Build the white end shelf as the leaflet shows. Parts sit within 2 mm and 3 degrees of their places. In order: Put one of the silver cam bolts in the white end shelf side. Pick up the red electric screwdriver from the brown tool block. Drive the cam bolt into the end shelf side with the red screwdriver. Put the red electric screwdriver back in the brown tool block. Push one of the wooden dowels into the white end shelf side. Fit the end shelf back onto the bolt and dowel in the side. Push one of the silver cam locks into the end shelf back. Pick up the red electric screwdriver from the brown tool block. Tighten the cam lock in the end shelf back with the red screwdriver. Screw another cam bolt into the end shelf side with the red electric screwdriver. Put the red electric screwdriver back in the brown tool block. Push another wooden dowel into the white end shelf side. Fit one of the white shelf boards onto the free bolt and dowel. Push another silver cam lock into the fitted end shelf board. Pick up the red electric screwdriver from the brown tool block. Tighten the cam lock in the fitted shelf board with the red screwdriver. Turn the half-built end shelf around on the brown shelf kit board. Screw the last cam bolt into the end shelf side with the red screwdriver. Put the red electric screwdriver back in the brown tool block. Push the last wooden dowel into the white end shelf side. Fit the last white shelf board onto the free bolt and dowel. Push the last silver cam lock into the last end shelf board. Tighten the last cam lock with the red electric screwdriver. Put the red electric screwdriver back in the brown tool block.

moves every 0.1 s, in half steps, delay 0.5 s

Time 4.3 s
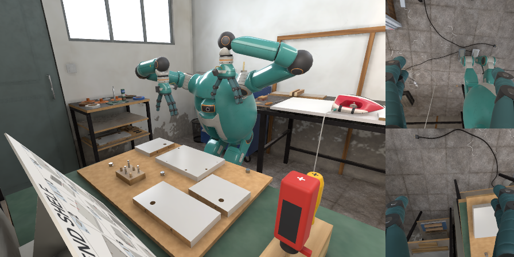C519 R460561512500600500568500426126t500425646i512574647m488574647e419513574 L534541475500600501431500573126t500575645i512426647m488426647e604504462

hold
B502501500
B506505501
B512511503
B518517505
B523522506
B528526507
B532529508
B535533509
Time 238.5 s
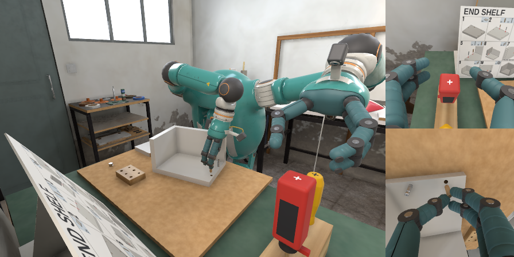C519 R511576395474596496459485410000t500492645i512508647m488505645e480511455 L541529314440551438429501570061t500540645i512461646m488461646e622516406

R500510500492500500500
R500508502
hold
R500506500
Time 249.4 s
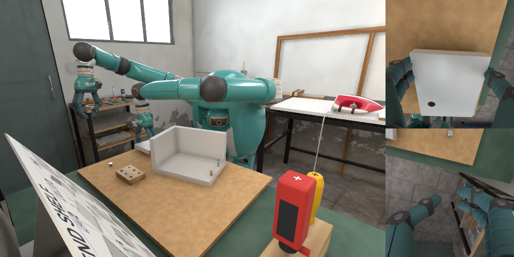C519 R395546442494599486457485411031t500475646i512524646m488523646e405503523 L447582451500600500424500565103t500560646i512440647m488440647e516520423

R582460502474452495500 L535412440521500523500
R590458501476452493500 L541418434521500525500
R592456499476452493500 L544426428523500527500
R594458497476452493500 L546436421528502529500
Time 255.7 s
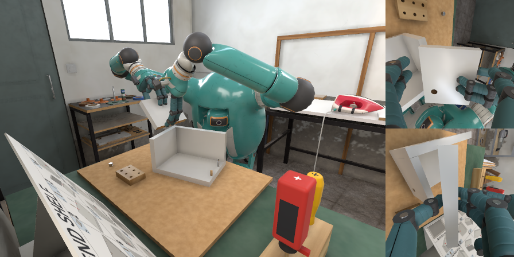C519 R468535429553570453556429457012t500486645i512515646m488515647e404507522 L474533410447571546446430546121t500570646i512432647m488432647e571523392

B504496475
B506492458
B507490444
B509489436
B509488433
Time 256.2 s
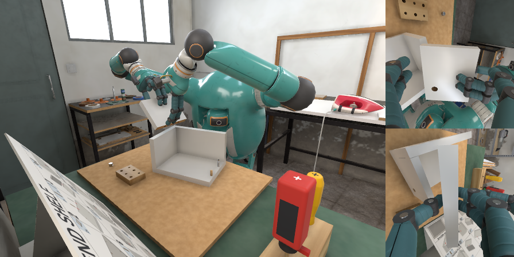C519 R466535430552570452555429456012t500486645i512515646m488515647e404507523 L472532410447571546447430547121t500570646i512432647m488432647e570523392

B509488436
B508490443
B506492456
B503495472
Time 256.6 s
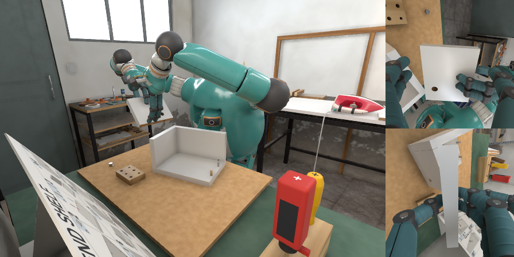C519 R449535442545570445548429449012t500486645i512515646m488515647e401507544 L451533422455571554454430554121t500570646i512432647m488432647e545523388

L504498498
hold
hold
hold
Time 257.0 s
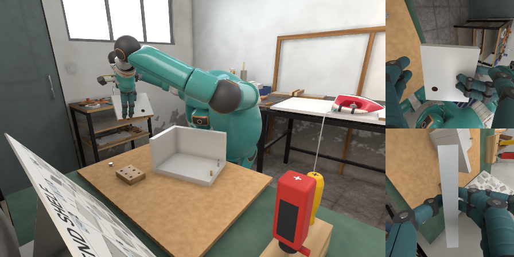C519 R431535458535570438538429441012t500486645i512515646m488515647e401507567 L430533438465571561464430562121t500570646i512432647m488432647e516523389

hold
hold
hold
R500500500 L502498498500498500500t500499500
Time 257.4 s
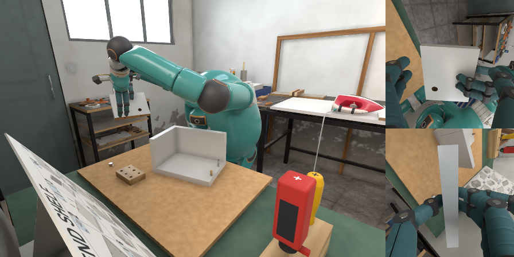C519 R430535460534570437538429441012t500486645i512515646m488515647e402507570 L429532439466571561465430562121t500570646i512432647m488432647e514523390

R500500500 L511492485500488494500t500491500i500509500m500508500
L520488469499478488500t500488500i500512500m500511500
L526492457499466482500i500511500m500511500
L524500453499456478500t500493500i500511500m500510500
L516510455497450476500i500512500m500511500
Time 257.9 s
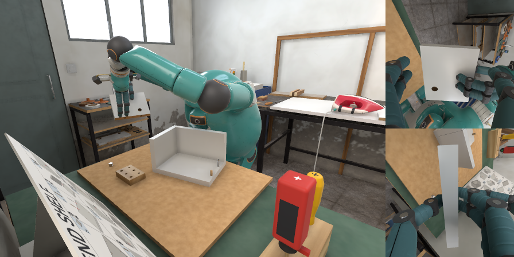C519 R430535460534570437538429441012t500486645i512515646m488515647e402507570 L428532440466571561465430562120t500570646i512432647m488432647e514523389

L510520459497448474500t500495500i500511500m500511500
L504526464499448474500t500494500i500512500m500511500
L500532466499450474500t500492500i500512500m500511500
L494536470497450474500t500491500i500512500m500511500
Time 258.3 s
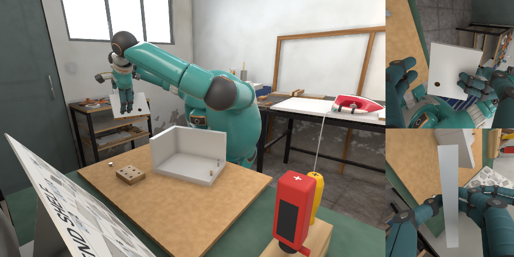C519 R430535460534570437538429441012t500486645i512515646m488515647e402507569 L433531431461576552443436551095t500557646i512445647m488445647e521519387

L493542474497450474500t500491500i500512500m500512500
L489546479499448476500t500491500i500512500m500512500
Rt500524487m500478490 L487548479499448476500t500492500i500512500m500513500
L485552481499450474500t500489499i500512499m500513499
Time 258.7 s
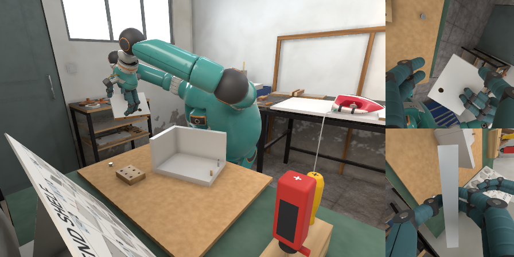C519 R430535460534570437537429441012t500486645i512515646m488515647e402507570 L434536422459585535417450525074t500550646i512460647m488458647e525515387

L483554485497450474500t500488499i500506499m500506499
L479560489497448474500t500487500i500505500m500506500
L476564493497448476500t500488500
L472568497499450476500t500498500i500502500m500502500e443504529
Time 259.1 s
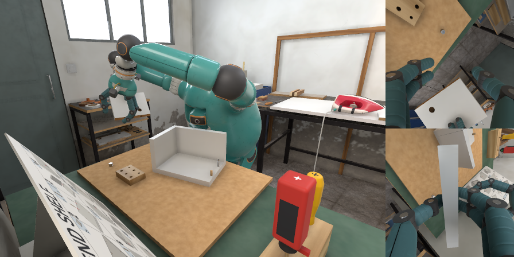C519 R430535460534570437538429441012t500486645i512515646m488515647e402507569 L433545417464591521407465495052t500541646i512472647m488470647e522513388

L470572504499450476500t500488496i500511497m500511497e436510535
L465578514497450476500t500497499i500502499m500502499
L463584524497454476500t500489497i500507498m500507498
L469568526499466484500t500501502i500495502m500496502
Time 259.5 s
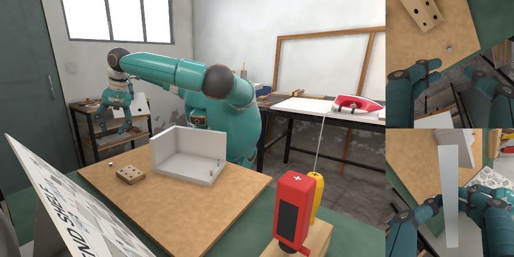C519 R430535460534570437538429441012t500486645i512515646m488515647e402507569 L429557414477597508410482461029t500527646i512481646m488480647e512514393

L479546521499478490500t500498500i500500501m500501500
L489522511t500503502i500495501m500496501
L496508504t500502501
L500502500500500500500
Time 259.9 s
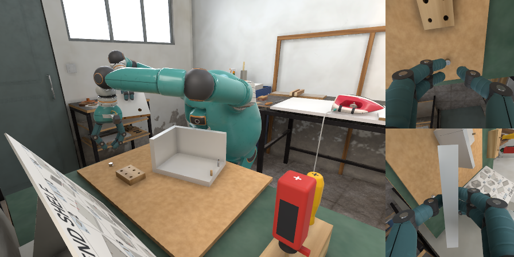C519 R430535460534570437538429441012t500486645i512515646m488515647e402507569 L423574415494600501428496430015t500518644i512487645m488486645e497518402

hold
hold
Lm500499500
hold
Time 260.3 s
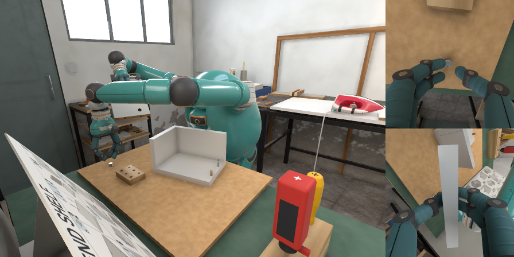C519 R430535460534570437538429441012t500486645i512515646m488515647e402507569 L419582419501600500438500421015t500517645i512485646m488485646e492522406

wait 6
L500514502500506500500
L500528502500510500500
L500534502
L500526502
L500514502
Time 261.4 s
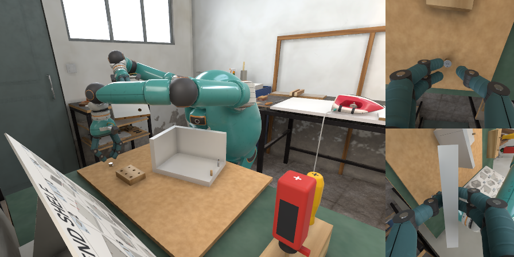C519 R430535460534570437538429441012t500486645i512515646m488515647e402507569 L419582419501600500438500421019t500518645i512483646m488483646e492522406

L500504500
hold
hold
Lt500495500i500504500m500504500
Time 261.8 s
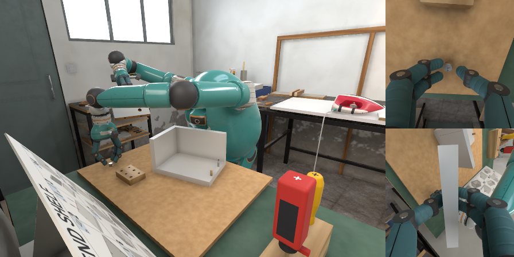C519 R430535460534570437537429441012t500486645i512515646m488515647e402507569 L419588419501600500435500424019t500518645i512483646m488483646e491525406

hold
Lt500495500i500504500m500504500
Lt500495500i500504500m500505500
Lt500495500i500504500
Lt500495500i500504500m500505500
Lt500499500i500501500m500501500
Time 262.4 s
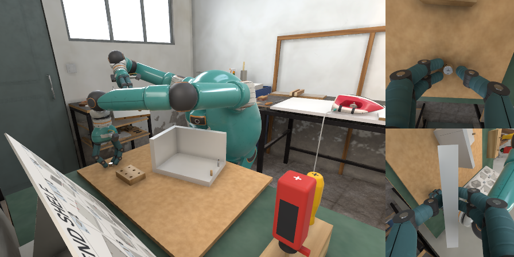C519 R430535460534570437538429441012t500486645i512515646m488515647e402507569 L419589419501600500435500424015t500516645i512484646m488484646e491525406

Lt500496498i500503499m500502499
Lm500502498
Lt500494498i500505499m500504499
Lt500495498i500505498
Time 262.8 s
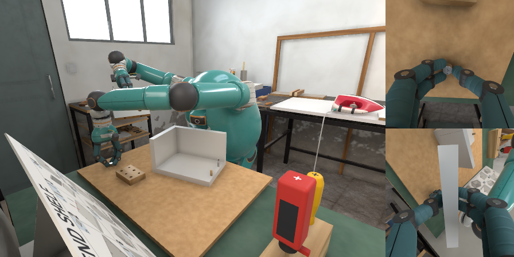C519 R430535460534570437538429441012t500486645i512515646m488515647e402507569 L419589419501600500435500424006t500511646i512488647m488488647e491525406

hold
hold
L500492500
L500484500
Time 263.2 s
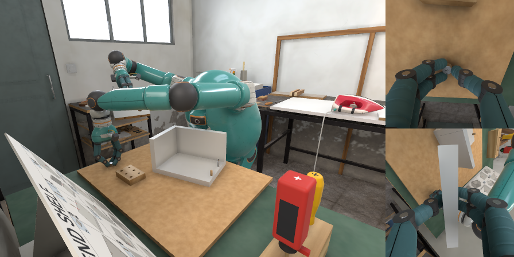C519 R430535460534570437538429441012t500486645i512515646m488515647e402507569 L419589419501600500435500424004t500510645i512488647m488489646e491525406

L500472500
L502460500
L500440500
L500426500500502500500
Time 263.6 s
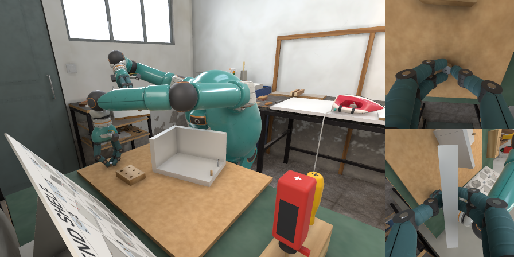C519 R430535460534570437538429441012t500486645i512515646m488515647e402507569 L419588419501600500435500424003t500510646i512488647m488490647e491525406

L500418500
L502420500
L502436502
L500456500
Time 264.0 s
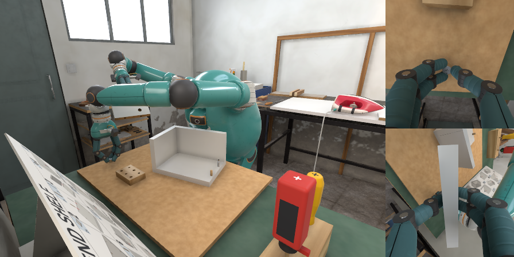C519 R430535460534570437538429441012t500486645i512515646m488515647e402507569 L419581419501600500435500424003t500510646i512488647m488490647e492521406

L500478500
L500492500
L500500500
hold
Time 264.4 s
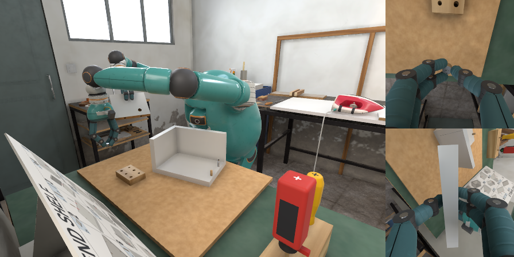C519 R430535460534570437538429441012t500486645i512515646m488515647e402507569 L419564419501600500434500424003t500510646i512488647m488490647e492513408

B500500501
B499501508
B497503520
B495505535
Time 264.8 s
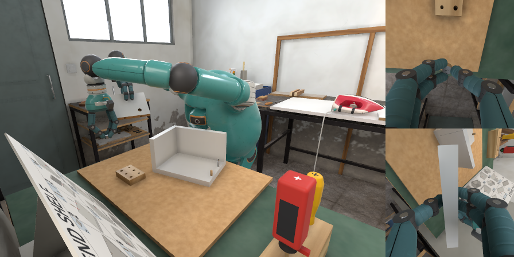C519 R430535460534570437537429441012t500486645i512515646m488515647e402507569 L419560419501600500434500424003t500510646i512488647m488490647e492512409

B494506549
B493507559
B491508567
B490509572
B490509573
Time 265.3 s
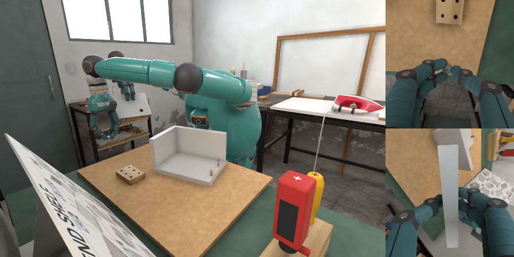C519 R435535454537570439541429443012t500486645i512515646m488515647e401507562 L426560413501600500439500421003t500510646i512488647m488490647e499512407

Rt500524488i500479491m500477489 B491509571
B492508567
B493507559
B494506548
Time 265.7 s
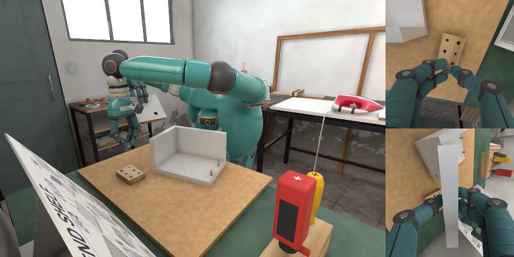C519 R458535435550570449552429453012t500486645i512515646m488515647e400507536 L458560393501600500458500409003t500510646i512488647m488490647e527512403

B495505534
B497503520
hold
hold
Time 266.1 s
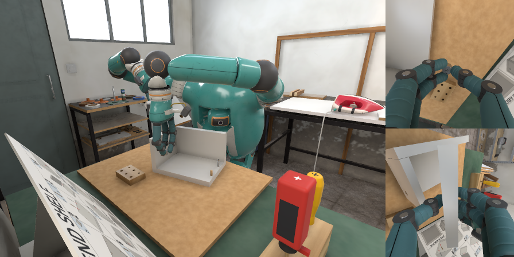C519 R478535423558570458560429463012t500486645i512515646m488515646e405507510 L486560382500600500474500403003t500510646i512488647m488490647e556512405

hold
hold
hold
L504500502496512500500
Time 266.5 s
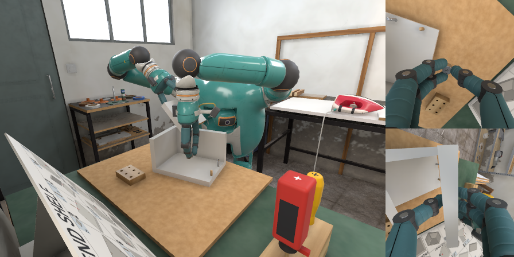C519 R487535420560570463562429467012t500486645i512515646m488515646e408507501 L498560379500600500481500402003t500510645i512488647m488490647e566512407

L506502502492524498500
R500500500t500523489i500480491 L514506501490536497500
L522508501488544497500
L532510502486548497500
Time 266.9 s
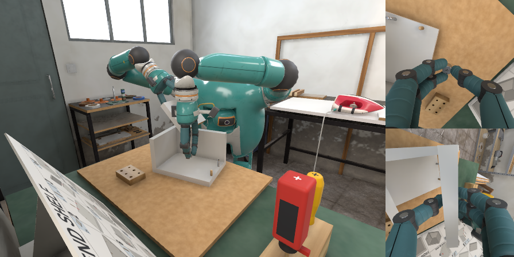C519 R487535420560570462562429467012t500486645i512515646m488515646e408507501 L497560379501600500481500402003t500510645i512488647m488490647e565512407

L536510502484552497500
Rm500479489 L538512502484552497500
L538512502484550497500
L540514502486550497500
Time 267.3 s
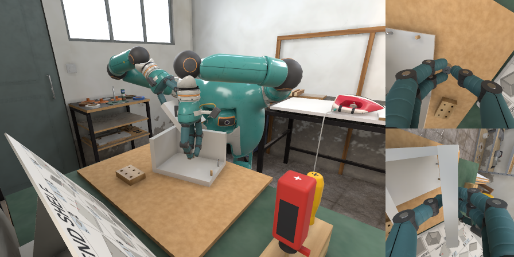C519 R486535420560570462562429467012t500486645i512515646m488514646e408507501 L500561379502600493457494410003t500510645i512488647m488490647e570511405

L542514502486552497500
L544514502486552497500
R502496498500500502500 L542514502486550497500
R509484489507500512500 L542514502484550497500
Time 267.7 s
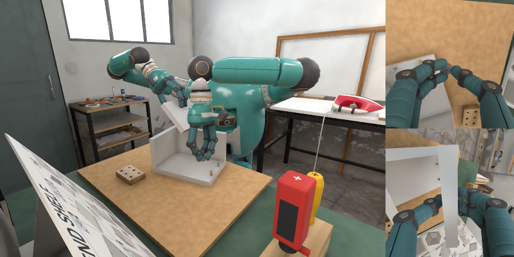C519 R487535420561570462562429467012t500486645i512515646m488514646e408507501 L509564380498598479423485437003t500510645i512488647m488490647e582511403

R521474477513498521500 L544514502484552497500e571502510
R544474458520498533500 L546514500486552497500e573500514
R563482441524498543500 L544514500486552497500
R576500432527496547500 L544514500486550497500
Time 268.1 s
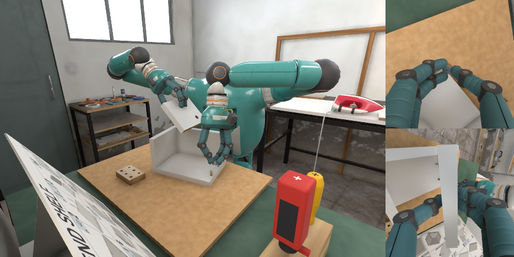C519 R487535419559571463563430467012t500486645i512515646m488514646e408507501 L518567380491595471405483472003t500510645i512488647m488490647e596513403

R580524432527496547500e652460382 L544514502486550497500
R577550444524498545500e653478402 L542512502484552499500
R568568460520498541500e634502425 L540512500484552499500
R551584481516498531500e597520445 L538512500484552497500
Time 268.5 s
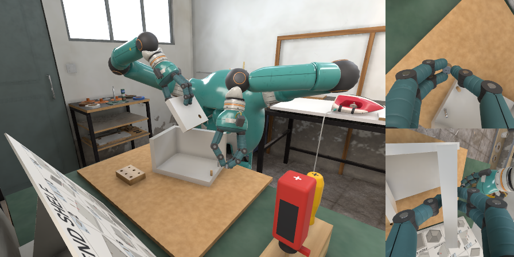C519 R494531412543587474577450460012t500485645i512515646m488514646e422497481 L526570380482592466402484508003t500510645i512488647m488490647e611514405

R536588494511498523500e564528463 L534512500486552497500
R520574503507500514500e533526476 L530510500486550497500
R512554507504500508500e515518487 L526508501486546497500
R506526506 L518504501488536497500
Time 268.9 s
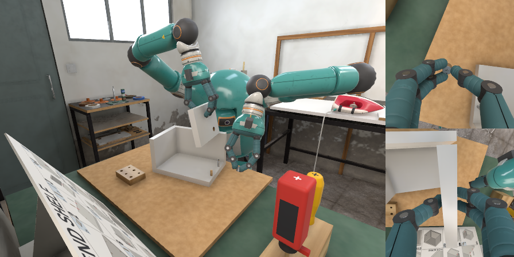C519 R510540400513599493588486455012t500485645i512515646m488514646e453493459 L535573380470589465412488545003t500510645i512488647m488490647e626516411

L510504499492526498500
L502502500496514498500
Lt500496499i500505498
hold
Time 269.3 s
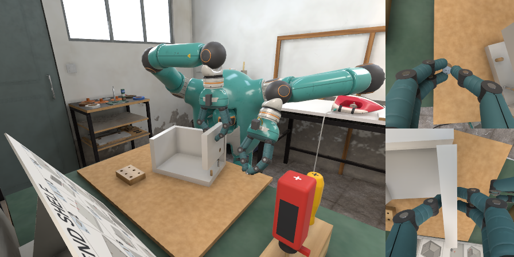C519 R515556400500600500590500456012t500485645i512515646m488514646e463498453 L542575380460586468434497575003t500510645i512488647m488490647e636517417

hold
R502502508502498500500
R505504512
R503502510502498500500
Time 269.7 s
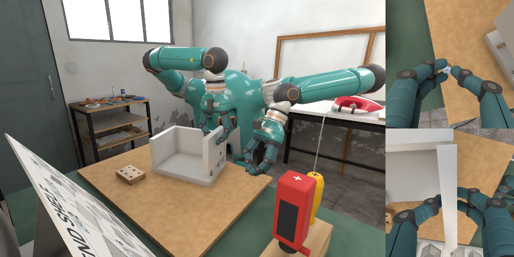C519 R515557400500600500590500456012t500485645i512515646m488514646e463498453 L543575380457585470444501583004t500510646i512488647m488490647e638517419

hold
R500504500
R500510500
R500512500
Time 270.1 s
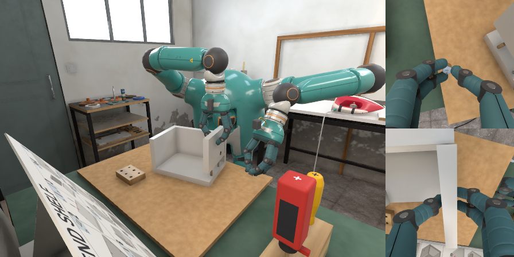C519 R516558401500600501590500456012t500485645i512515646m488514646e463499453 L543575380458585470443501582004t500510646i512489647m488490647e638517419

R500512500
R500512500
R500512500
R500508502
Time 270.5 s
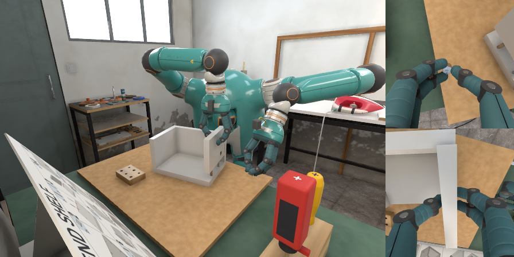C519 R516559402500600501590500457012t500485645i512515646m488514646e462499453 L543575380458585470443501582004t500510646i512489647m488490647e638517419

Rt500524488m500479491
hold
hold
R500508500
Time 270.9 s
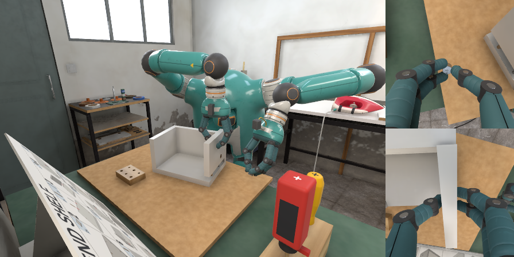C519 R516562402500600501590500457012t500485645i512515646m488514646e462500452 L543575380458585470443501582004t500510646i512489647m488490647e638517419

R500516500
R500520500
R498522500
R498526500
R500528500
R500532500t500525487i500479490 L500500498
